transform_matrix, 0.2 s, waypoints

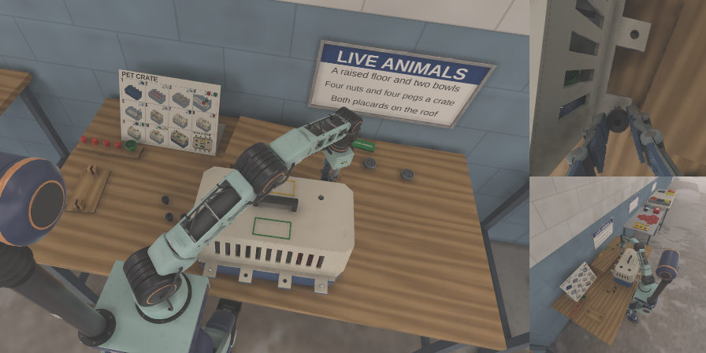R 518 -414 207, -1 0 -100, 86 50 0, 26. Base. Camera -223 -269 1192, 58 6 -81, 17 -98 5
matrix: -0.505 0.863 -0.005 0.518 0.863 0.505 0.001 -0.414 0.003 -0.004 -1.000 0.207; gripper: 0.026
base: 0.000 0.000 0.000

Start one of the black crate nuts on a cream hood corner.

matrix: -0.504 0.863 0.002 0.518 0.863 0.504 0.001 -0.414 0.000 0.002 -1.000 0.195; gripper: 0.016
